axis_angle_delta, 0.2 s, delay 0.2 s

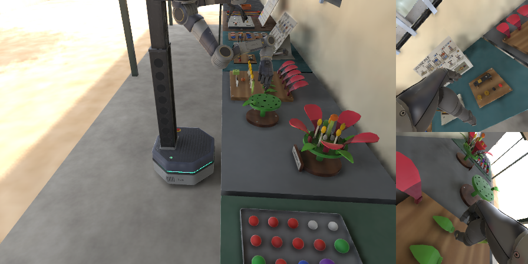R 527 -292 909, -6 -1 -100, 2 -100 1, 14, tips 15 26 124, 15 68 125, 7 43 74, -10 40 66, -22 39 59. L 371 371 1112, -1 0 -100, -100 0 1, 96, tips 15 12 123, 21 -106 124, 4 -106 125, -13 -107 122, -28 -104 102. Base. Camera 272 -1591 1519, -8 81 -58, 100 9 -2

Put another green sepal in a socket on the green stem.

right position: 0.3 0.8 -2.7; rotation: 0.34 -0.26 -0.91 0.9; gripper: 1.4; thumb: 0.0 0.0 0.0; index: 0.0 -0.1 0.0; middle: 0.0 0.0 0.0; ring: 0.0 0.0 0.0; little: 0.1 0.0 0.0
left position: -0.1 0.0 0.0; rotation: -0.99 -0.06 -0.16 0.1
base: 0.0 0.0 0.0
